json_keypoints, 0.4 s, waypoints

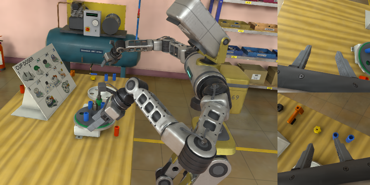R 529 -586 147, 43 -47 -77, -74 -67 0, 51. L 479 260 241, 67 -6 -74, -9 -100 0, 60. Base. Camera 363 1054 761, -4 -90 -44, -100 0 9
{"right": {"points": [476.6, -528.7, 239.5, 554.7, -561.6, 147.4, 502.4, -609.4, 147.4]}, "left": {"points": [398.6, 267.1, 330.3, 475.3, 220.3, 241.1, 482.1, 300.3, 241.2]}, "base": [0.0, 0.0, 0.000]}

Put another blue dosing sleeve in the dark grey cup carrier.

{"right": {"points": [478.4, -584.5, 180.6, 554.1, -623.2, 88.8, 498.7, -667.3, 89.0]}, "left": {"points": [398.8, 267.1, 330.3, 475.5, 220.4, 241.2, 482.3, 300.4, 241.3]}}
